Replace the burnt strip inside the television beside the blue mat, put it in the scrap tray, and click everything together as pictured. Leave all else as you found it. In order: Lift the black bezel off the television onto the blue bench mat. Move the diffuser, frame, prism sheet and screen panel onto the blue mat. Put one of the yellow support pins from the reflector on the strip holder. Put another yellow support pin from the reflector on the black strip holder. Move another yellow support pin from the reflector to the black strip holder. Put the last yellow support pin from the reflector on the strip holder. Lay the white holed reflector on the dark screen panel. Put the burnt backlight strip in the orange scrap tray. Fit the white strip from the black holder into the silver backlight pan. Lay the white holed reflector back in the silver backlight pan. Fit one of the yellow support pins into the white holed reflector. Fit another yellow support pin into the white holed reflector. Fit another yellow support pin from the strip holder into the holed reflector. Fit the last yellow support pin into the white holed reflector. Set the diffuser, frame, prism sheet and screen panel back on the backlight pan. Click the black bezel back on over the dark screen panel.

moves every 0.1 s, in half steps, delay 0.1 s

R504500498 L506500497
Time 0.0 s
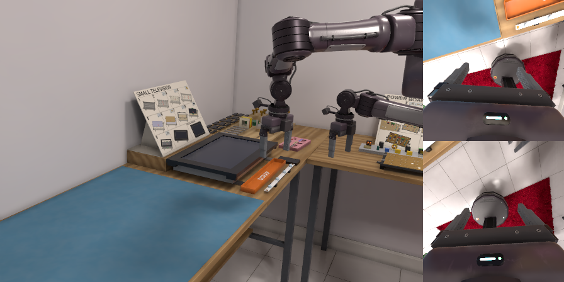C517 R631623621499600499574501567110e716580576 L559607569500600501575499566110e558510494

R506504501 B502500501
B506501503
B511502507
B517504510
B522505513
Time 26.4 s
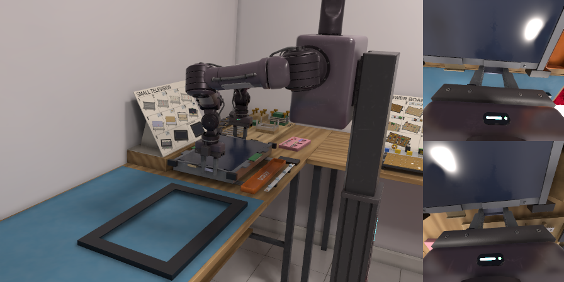C517 R542649735500600500412500547040e595540695 L505648620500600500588500453040e497546553

hold
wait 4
R504482496 L500486498
R502466496 L500468496
R499446488 L499446488
R493434477 L495436476
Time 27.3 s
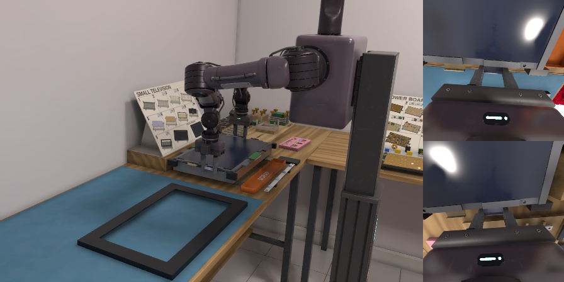C517 R542646734500600500412500547040e596539696 L505646620500600500588500453040e496545553

R484444449 L483448452
R474466424 L472470425e479478436
R464484407 L464486407e480480424
R461492402e477496496 L459494404
R463496401 L461498402
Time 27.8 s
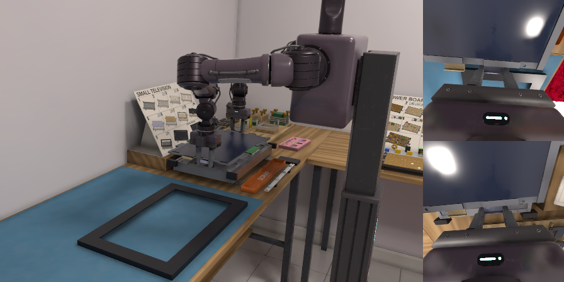C517 R536636720500600500412500547040e600533697 L499635605500600500588500453040e491537537

R463494403 L463494403
R463496401 L465498401
R463496401 L463496401
R463496401 L461496402
R461494402e447502480 L461498402
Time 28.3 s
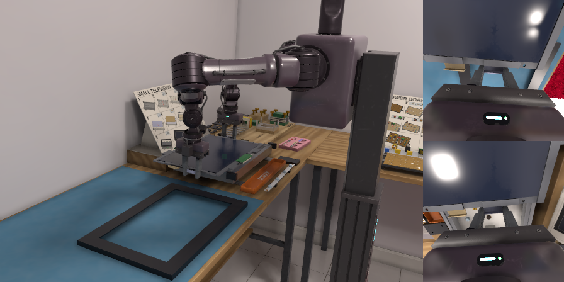C517 R526636693501600500412500547040e592534695 L488635579500600501588500453040e491535510

R463494401e443504476 L463498401e520490429
R463494401e443506472 L463496403e525488437
R463496401e440506466 L463496403e526492439
R463496403 L463496403e528496443
R463494403 L464496405e531498450
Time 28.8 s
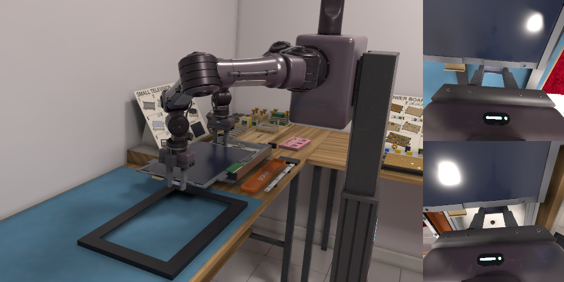C517 R515636667501600500412501547040e578535688 L477636552500600501588500453040e499533488

R463494403 L462496406e529498457
R463496403 L464496405e528500463
R463496403 L464496405e527500467
R463494403 L464494407e521502474
R463494403 L464494407e518500478
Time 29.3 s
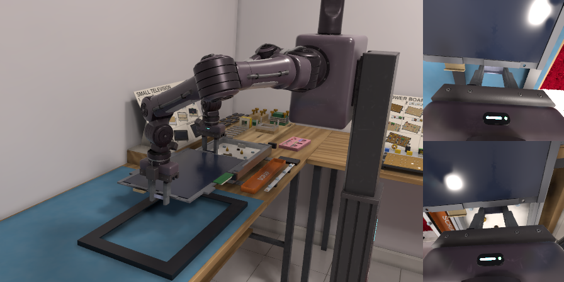C517 R504636640501600501412501547040e562537675 L466636525500600501588500453040e509532474

R464496405 L464496407
R466500407e453498421 L464500411
R472516425e462502426 L472516427
R480538446 L480538450
R493566473498498502500 L489564477
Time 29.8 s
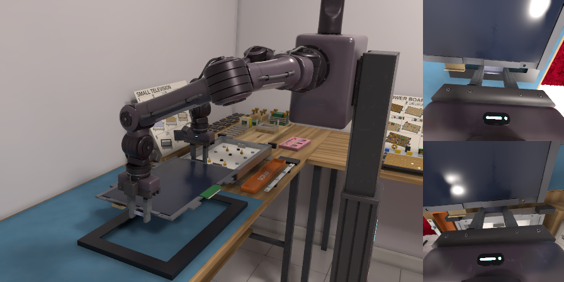C517 R494638615501600501412501547040e549539655 L456638500500600501588501453040e515533469

R499578494 L496576498
R504566502 L501562506
R504540502 L503538506
R506522501 L504522504
R506512499 L504512502
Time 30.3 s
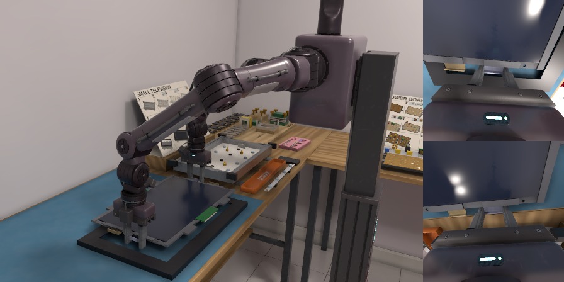C517 R492655612501600500412501547040e548550646 L454655497500600501588500453040e509538474

L504504502
L502500504
hold
hold
R504508500500498502516 L502500504498500500516
hold
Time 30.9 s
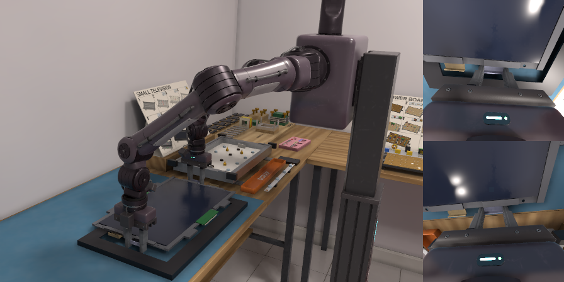C517 R492656612501600500412500547040e548550645 L455657497500600501588501453040e509539475

hold
hold
R505502506
hold
R504480504 L504476500
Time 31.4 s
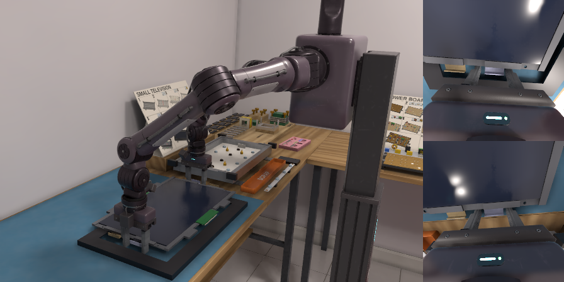C517 R492658611500600500411500546056e548551645 L454658497500600500588500453056e508539476

R504450502 L504446500
R504428504500502500500 L504424504500498500500
R505420508498506500500 L507416511500494500500
R508434517498514500500 L511430527500486500500
R511462527500522498500 L517458546500476500500
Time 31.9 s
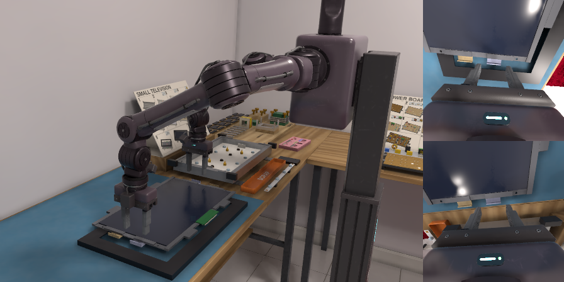C517 R492642612499600500413499549056e548544651 L455641499499600500590501456056e513535470

R512486535500530498500 L521482562500470498500e482492516
R510494539500534500500 L522494570500466498500e472492523
R513498543500536500500 L522498574500464500500
R514500541500536500500 L526498572500464500500
R514498539500536500500 L526496572500464500500
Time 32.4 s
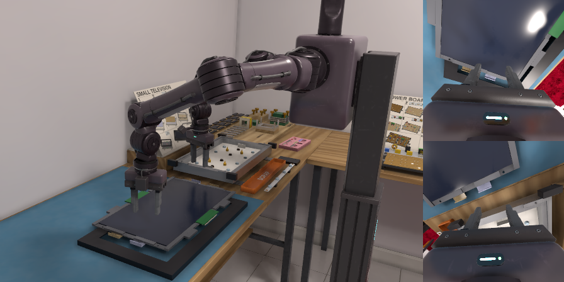C517 R495639623500600500432500573056e552543660 L460638517500600500599500485056e511533473

R514498539500536500500 L526498570500464500500
R514498541500536500500 L526498572500464500500
R512498541500536500500 L526498572500464500500
R512500541500536500500 L524498572500464500500
R514500541500536500500 L524498572502462500500
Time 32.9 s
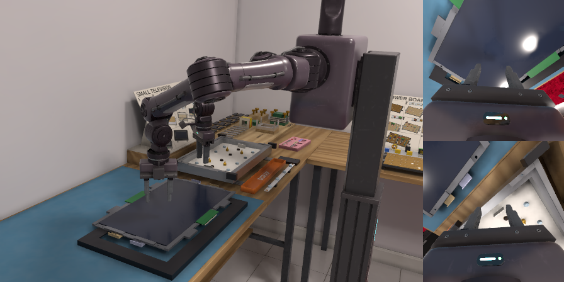C517 R498639633500600500461500592056e557545668 L466638536500600500598501520056e504534480

R512498539500536500500 L524498572502462500500e471502547
R512498539500536500500 L524498572500464500500
R512498541500536500500 L524498572500464500500
R514500541500536500500e514496517 L524498572500464500500
R514500541500536500500e516498516 L524498572500464500500
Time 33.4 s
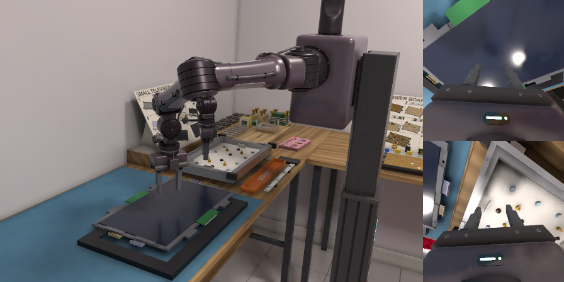C517 R500639644500600500495500600056e563546674 L472638556500600500585500552056e497536492

R512498541500534500500 L524498572500464500500
R512498539500534500500 L526498572500464500500
R514498539500536500500 L526498572500464500500
R514498541500536500500 L524498570500464500500
R512500539500536500500 L524498570500464500500
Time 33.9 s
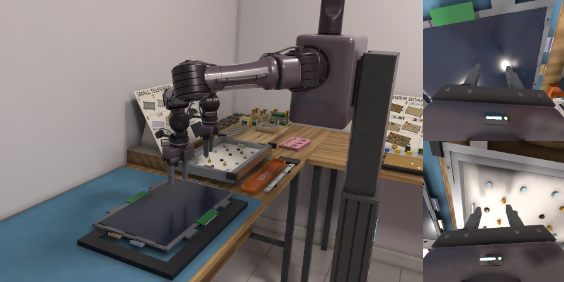C517 R503639655500600500528500596056e568547679 L478638576500600500563500578056e492540508

R510508533500530500500 L520498558502470500500e494508553
R506522521500518500500 L514498537502482500500
R505526508502508502500 L506498515500490502500
R504518500
R502508498500500500500
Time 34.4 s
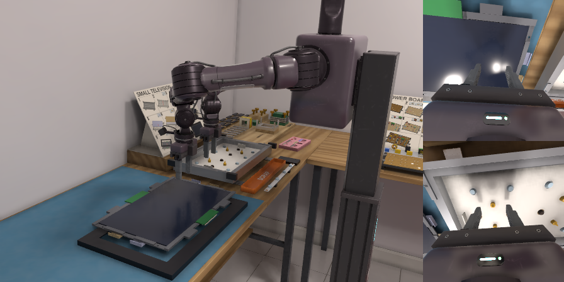C517 R505644662500600500546500589056e572549681 L482638587500600500546500589056e491542519

hold
hold
L502498500
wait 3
R504498502 L502498502
hold
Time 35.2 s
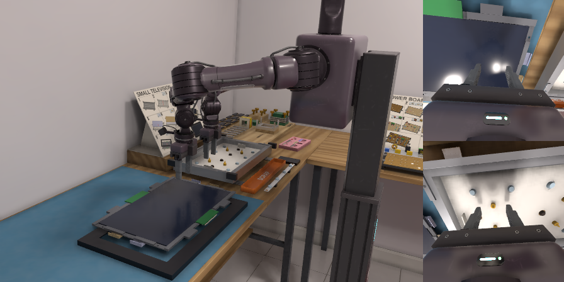C517 R505644662500600500546500589056e571550681 L482638587500600500546500589056e491542519

hold
hold
R502516500500500500465 L502498498500500500465
R500534500
R502530500
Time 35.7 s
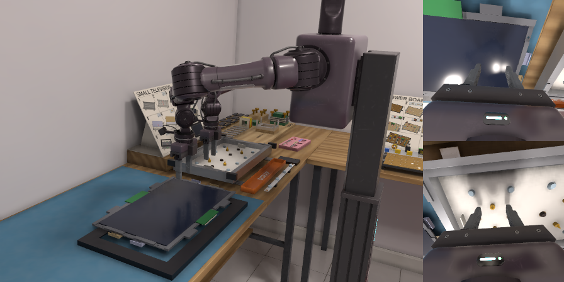C517 R505647662500600500546500589056e572550681 L482638587500600500546500589056e491542519

R500514500
R502506500
hold
hold
hold
hold
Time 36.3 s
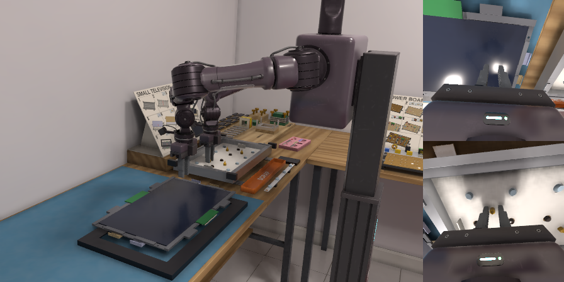C517 R505650662500600500546500589021e571553679 L481638587500600500546500589021e491542519

hold
R502498500500500500479
hold
hold
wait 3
R506492501
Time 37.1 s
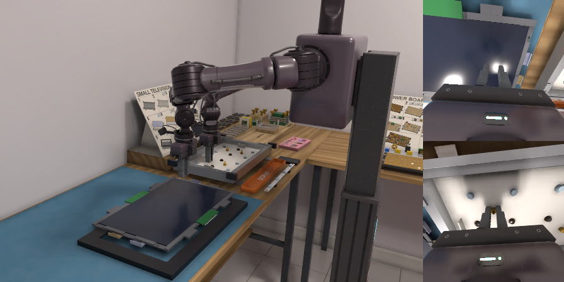C517 R504650662500600500546500589011e571553679 L481638587500600500546500589021e491542519

R506478501
R510456503
R521436506
R543442511e532466533
R569464521500500500500e549460543
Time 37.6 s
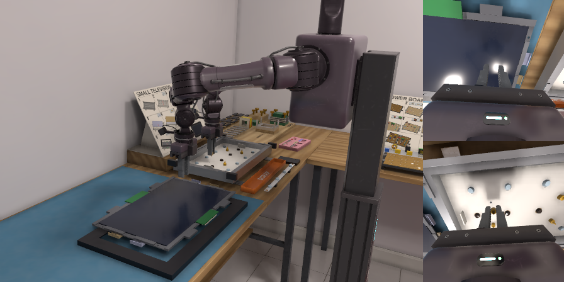C517 R507641663500600500546500589011e573549682 L482638587500600500546500589021e491542519

R589484526e569472547
R604496529e583488543
R608500531e588494537
R606500529
R606498529
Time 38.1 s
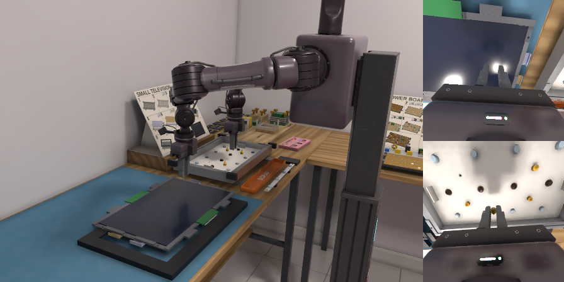C517 R533638671500600500546500589011e595543695 L482638587500600500546500589021e491542519

R606498529
R606500529
R606500529
R606498529
R606498529
